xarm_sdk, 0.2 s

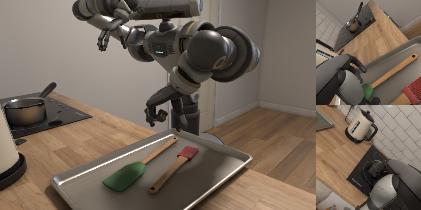R 468 5 254, 0 0 -100, 100 0 0, 81, tips 13 -10 103, 18 89 104, 3 90 105, -11 90 102, -24 88 86. L 648 458 95, 1 0 -100, -28 96 0, 36, tips 12 -6 95, 12 -74 96, 6 -36 62, -9 -34 55, -18 -33 50. Camera 1010 820 307, -66 -70 -29, -72 69 -3
right.set_servo_cartesian([467.8, 5.4, 254.1, -179.9, 0.0, 90.0])
right.set_gripper_position(850)
right.move_thumb(12.5, -10.4, 103.3)
right.move_index(17.8, 89.0, 104.3)
right.move_middle(3.3, 89.6, 105.3)
right.move_ring(-10.6, 89.9, 102.2)
right.move_little(-23.7, 87.8, 85.8)
left.set_servo_cartesian([647.9, 458.2, 95.3, 179.8, 0.4, -163.6])
left.set_gripper_position(385)
left.move_thumb(12.4, -5.9, 95.0)
left.move_index(12.4, -73.7, 96.1)
left.move_middle(5.6, -36.3, 62.2)
left.move_ring(-8.5, -33.9, 55.3)
left.move_little(-18.1, -32.8, 50.0)

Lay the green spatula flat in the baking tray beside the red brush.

right.set_servo_cartesian([467.7, 5.5, 254.0, -179.9, 0.0, 90.0])
left.set_servo_cartesian([622.9, 474.6, 114.3, 180.0, 0.2, -163.6])
left.set_gripper_position(535)
left.move_thumb(13.4, 5.1, 104.0)
left.move_index(12.4, -83.7, 105.1)
left.move_middle(5.6, -36.4, 61.7)
left.move_ring(-8.5, -34.0, 55.9)
left.move_little(-17.5, -32.8, 49.1)
